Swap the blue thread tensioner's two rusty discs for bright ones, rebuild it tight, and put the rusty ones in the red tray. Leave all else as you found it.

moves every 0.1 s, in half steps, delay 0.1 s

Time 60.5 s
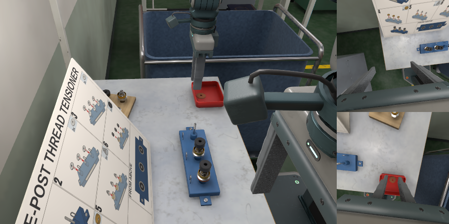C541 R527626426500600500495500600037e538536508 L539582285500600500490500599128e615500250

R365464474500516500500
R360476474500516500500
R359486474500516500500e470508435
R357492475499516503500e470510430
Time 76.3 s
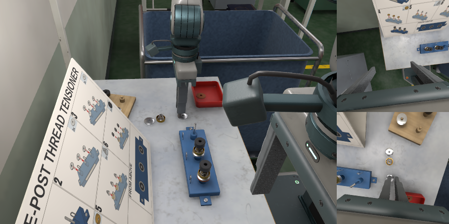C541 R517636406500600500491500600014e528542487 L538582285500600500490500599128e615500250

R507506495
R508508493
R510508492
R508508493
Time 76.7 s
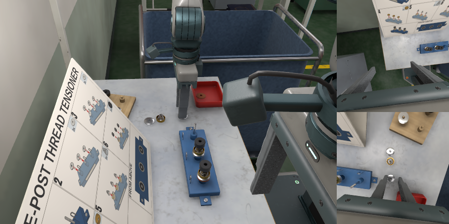C541 R517637405500600500491500600039e528543486 L538582285500600500490500599128e615500250

R509508494
R506508498
R504508499
R503510501
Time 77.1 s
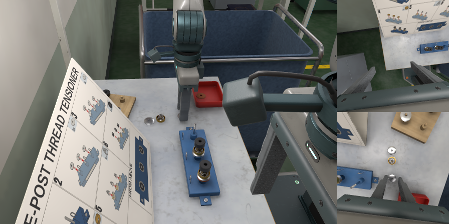C541 R518639404500600500491500600039e527544484 L538582285500600500490500599128e615500250

R503510501e499500496
Re499502496
hold
hold
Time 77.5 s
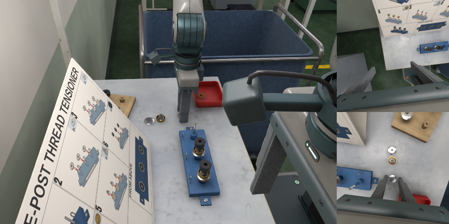C541 R518640404500600500491500600039e527544484 L538582285500600500490500599128e615500250

hold
R501498502500500500461
hold
hold
hold
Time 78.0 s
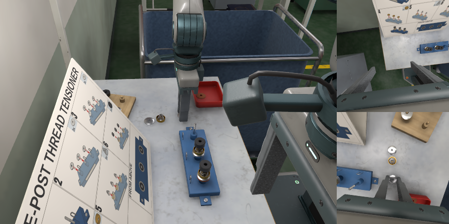C541 R518640404500600500491500600028e527544484 L538582285500600500490500599128e615500250

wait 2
R503490503
R503478503
R503460501
R502444499
R504418488
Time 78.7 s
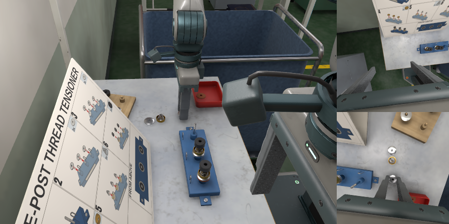C541 R518638404500600500491500600028e527543484 L538582285500600500490500599128e615500250

R509398473e507438480
R518396441
R525408412
R530440396
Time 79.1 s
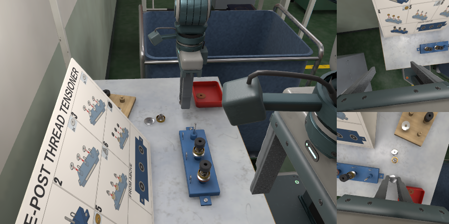C541 R519624400500600500491500600028e528534482 L538582285500600500490500599128e615500250

R528468392
R525500411
R520520432e492510426
R514528460e494514457
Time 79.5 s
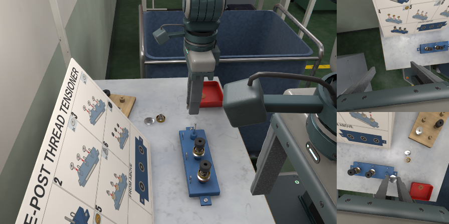C541 R523617383500600501491499600028e527530466 L538582285500600500490500599128e615500250

R508524482
R502514495
R502506499
hold
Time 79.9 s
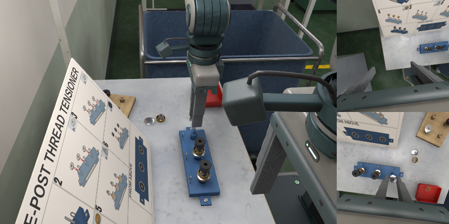C541 R524621378500600500491500600028e526532461 L538582285500600500490500599128e615500250

R503500501
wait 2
R501500504
R503504503
R503508503
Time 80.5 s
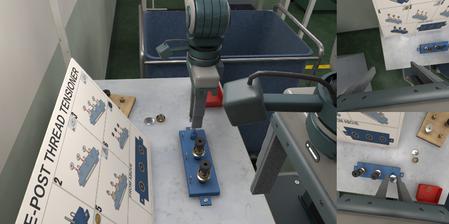C541 R524622378500600500491500600028e526532460 L538582285500600500490500599128e615500250

R503512501
R503512501
R501512502
R501512504
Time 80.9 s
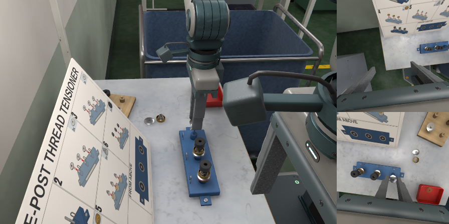C541 R525623378500600500491500600028e525533460 L538582285500600500490500599128e615500250

R501512504
R501512504
R501512502
R503512501
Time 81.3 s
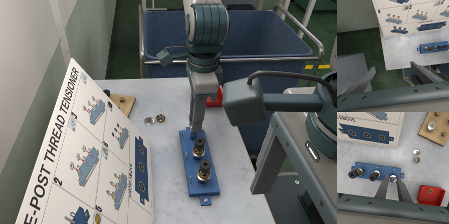C541 R524626378500600500491500600028e525534460 L538582285500600500490500599128e615500250

R503512501
R503512501
R501512502
R501512502
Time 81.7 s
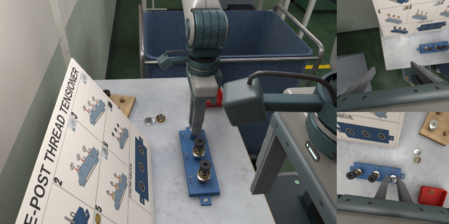C541 R525628378500600500491500600028e525536460 L538582285500600500490500599128e615500250

R501512502
R501512502
R503512501
R503512503
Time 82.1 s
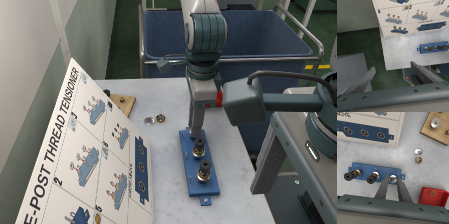C541 R524630378500600500491500600028e524537460 L538582285500600500490500599128e615500250

R503512503
R501510504
hold
hold
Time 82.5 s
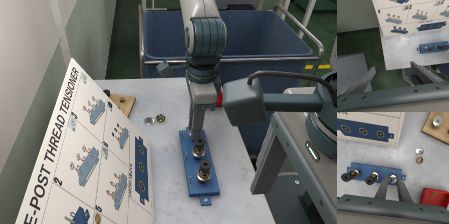C541 R525632378500600500491500600028e524539459 L538582285500600500490500599128e615500250

hold
hold
R503498501500500500511
hold
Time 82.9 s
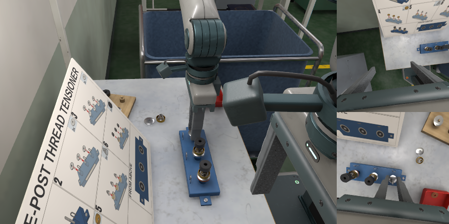C541 R524633378500600500491500600029e524539459 L538582285500600500490500599128e615500250

hold
hold
R501490502
R501474504
R501448504
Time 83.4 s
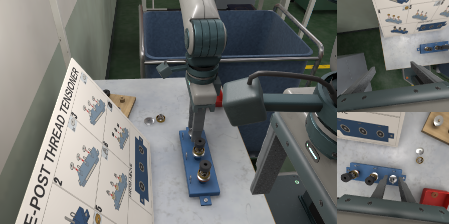C541 R524632378500600500491500600039e524539459 L538582285500600500490500599128e615500250

R503420503
R484410513e512448519
R449420533
R414448554
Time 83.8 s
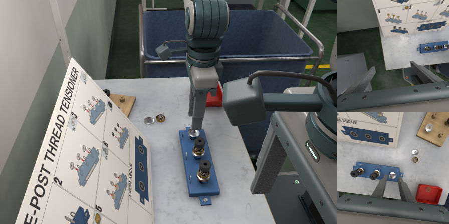C541 R523621379500600500491500600039e525533461 L538582285500600500490500599128e615500250

R391478571
R384510576
R386540576
R403566564
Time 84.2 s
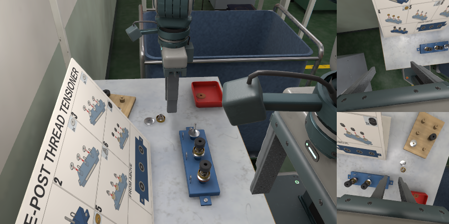C541 R507617389501600500491500600039e526532470 L538582285500600500490500599128e615500250

R427586549e492560518
R452590532e492556507
R477578518e494546500
R490556508e495532493
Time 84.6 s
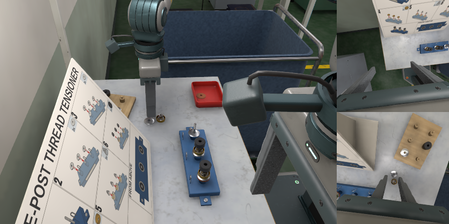C541 R495631397501600500491500600039e525541474 L538582285500600500490500599128e615500250

R500538504
R501524502
hold
hold
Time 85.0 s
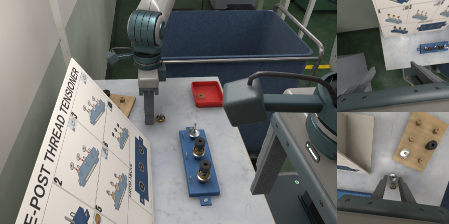C541 R494637398500600500491500600039e525545474 L538582285500600500490500599128e615500250

hold
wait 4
R501500502
R501504504
R501508504
